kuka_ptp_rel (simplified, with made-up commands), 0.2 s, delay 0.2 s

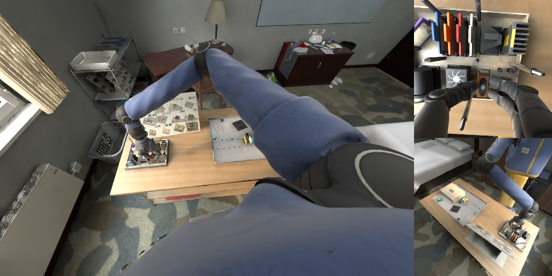R joints 87 9 -115 94 -64 -5 -76, 687 94 857, 0 1 -100, -33 -94 0, 19, tips 0 -21 176, 15 20 178, -15 20 178. Torso joints 843. Base. Head -26 53. Camera 126 -35 1650, 54 -26 -80, -43 -90 0

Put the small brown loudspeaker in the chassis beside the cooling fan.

PTP_REL {A1 -0.36, A2 -0.13, A3 -0.20, A4 -0.49, A5 0.11, A6 0.04, A7 -0.34}
GRIP(4.0)
